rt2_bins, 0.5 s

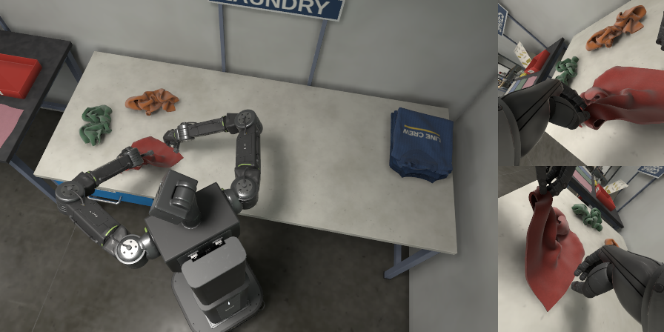R 570 -104 897, 0 0 -100, 86 51 0, 10, tips 12 28 104, 18 51 106, 4 51 105, -11 51 102, -23 52 92. L 568 78 928, 0 0 -100, -99 -10 0, 1, tips 14 -35 103, 18 -49 105, 4 -48 105, -10 -42 101, -23 -45 92. Base. Camera -373 64 2467, 38 -24 -89, -50 -86 2

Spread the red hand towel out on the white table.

0 129 128 103 128 127 143 166 129 124 128 128 132 128 128 132 128 128 133 128 128 133 128 128 128 128 128 128 128 255 128 128 128 128 128 128 128 128 128 128 128 128 128 128 128 128 128 128
